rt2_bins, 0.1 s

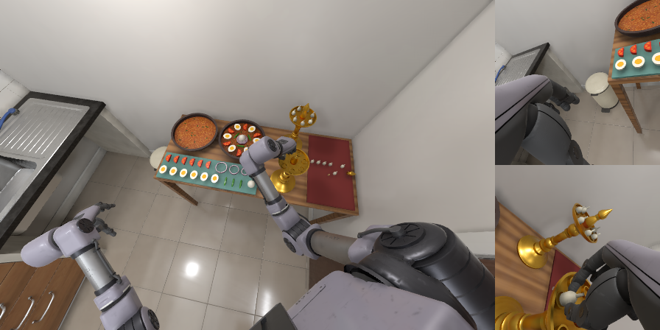R 405 -369 1102, -29 -24 -93, 42 -90 10, 5, tips 15 33 123, 22 60 125, 5 45 63, -12 43 56, -28 40 51. L 583 361 1063, -7 -3 -100, -99 11 7, 96, tips 15 12 123, 26 -105 124, 5 -106 125, -16 -106 122, -40 -102 103. Base. Camera 210 -35 1744, 35 -24 -90, -57 -82 0

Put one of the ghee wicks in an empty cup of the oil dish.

0 128 128 126 128 128 128 255 128 128 128 128 128 128 128 128 128 128 128 128 128 128 128 128 128 128 128 128 128 0 128 128 128 128 128 128 128 128 128 128 128 128 128 128 128 128 128 128
